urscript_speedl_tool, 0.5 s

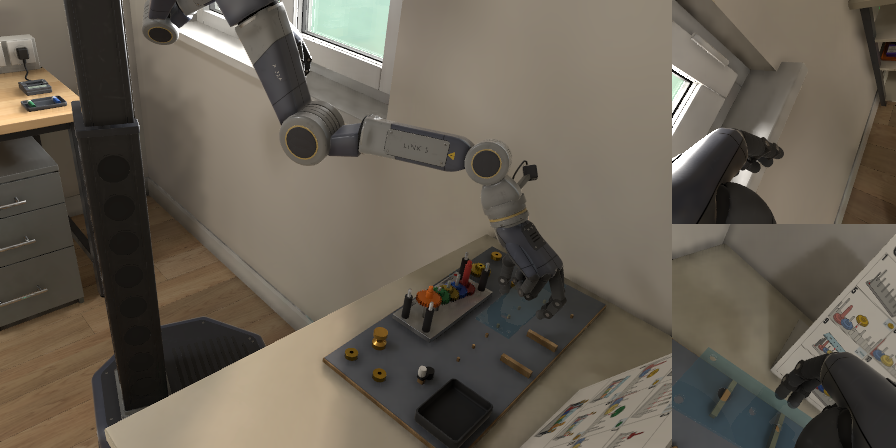R 353 558 713, -1 100 0, 71 1 -71, 54, tips 15 12 124, 24 81 125, 7 81 125, -10 41 57, -22 41 52. L -106 419 1398, -17 98 -1, -98 -17 -7, 96, tips 15 12 123, 21 -106 124, 4 -106 125, -13 -107 122, -28 -104 102. Base. Camera 671, 4 53 85, 100 -8 0

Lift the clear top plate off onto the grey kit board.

speedl(in_tool([0.002, 0.049, 0.146, 0.00, 0.00, 0.00]), a=5) # right
rq_move(151) # right
set_thumb([0.000, 0.000, 0.000]) # right
set_index([0.000, 0.000, 0.000]) # right
set_middle([0.000, 0.000, 0.000]) # right
set_ring([-0.002, 0.003, -0.002]) # right
set_little([-0.001, 0.003, -0.003]) # right
speedl(in_tool([0.001, 0.000, 0.000, 0.00, 0.00, 0.00]), a=5) # left
rq_move(0) # left
set_thumb([0.000, 0.000, 0.000]) # left
set_index([0.000, 0.000, 0.000]) # left
set_middle([0.000, 0.000, 0.000]) # left
set_ring([0.000, 0.000, 0.000]) # left
set_little([0.000, 0.000, 0.000]) # left
set_base([0.000, 0.000, 0.000])
